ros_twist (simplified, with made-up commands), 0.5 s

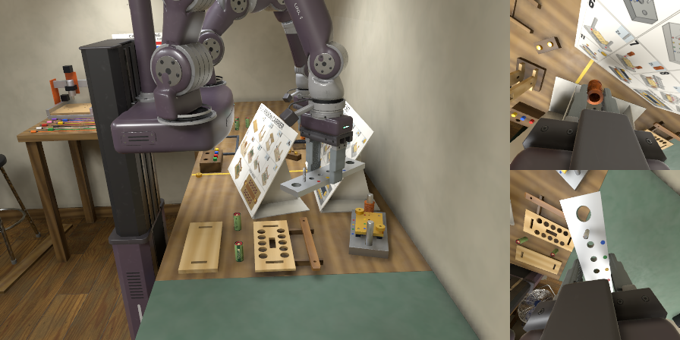R 351 -301 1161, 0 1 -100, 63 -78 0, 50. L 397 395 1042, 0 0 -100, 43 -90 0, 29. Base. Camera 215 -1057 1488, -1 92 -39, 100 -1 -3

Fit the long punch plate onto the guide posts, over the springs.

right_twist: {linear: {x: 0.001, y: -0.001, z: 0.000}, angular: {x: 0.00, y: 0.00, z: 0.00}}
right_gripper: {position: 0.038}
left_twist: {linear: {x: 0.000, y: 0.000, z: 0.000}, angular: {x: 0.00, y: 0.00, z: 0.00}}
left_gripper: {position: 0.018}
cmd_vel: {linear: {x: 0.009, y: -0.160}, angular: {z: 0.001}}
